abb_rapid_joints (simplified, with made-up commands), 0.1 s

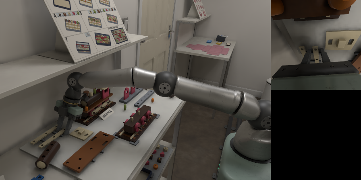R joints -16 72 4 28 14 67 102, 770 292 28, 13 34 -93, -99 0 -14, 33. Torso joints 454. Base. Camera 165 837 591, 40 -81 -43, -89 -46 4
MoveAbsJ [-16.2,72.2,4.1,28.5,14.0,66.7,101.6], v10, fine, tool0;
g_MoveTo 32.5;
Set_torso [454.4];
Set_base [0.0,0.0,0.0];

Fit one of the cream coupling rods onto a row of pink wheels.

g_MoveTo 11.5;
